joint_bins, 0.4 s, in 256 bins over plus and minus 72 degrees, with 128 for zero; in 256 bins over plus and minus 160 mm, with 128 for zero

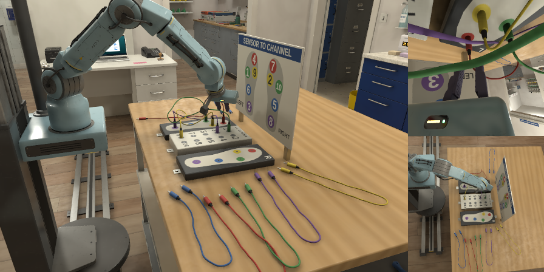R joints 45 47 32 97 5 37 -95, 621 -148 93, 34 40 -85, -76 65 0, 23. Torso joints 515. Base. Camera 205 -1212 480, 28 87 -41, 95 -31 0

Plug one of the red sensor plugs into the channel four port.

128 117 129 123 124 143 130 80 128 128 128 128
